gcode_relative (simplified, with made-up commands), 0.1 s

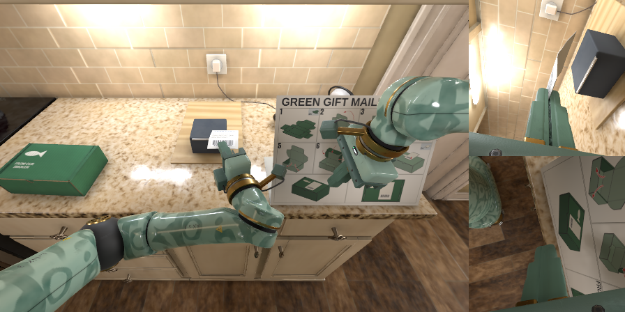R 395 -220 161, 14 14 -98, 99 -1 14, 0. L 488 28 173, 94 33 -4, -4 -1 -100, 0. Base. Head 0 46. Camera 130 0 512, 70 0 -72, 0 -100 0

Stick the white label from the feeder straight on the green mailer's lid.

T1 G91 G1 X0.0 Y0.0 Z0.0 A0.0 B0.0 C0.0 S0.3
T2 G91 G1 X-9.2 Y-5.1 Z0.5 A0.0 B0.0 C0.0 S0.2
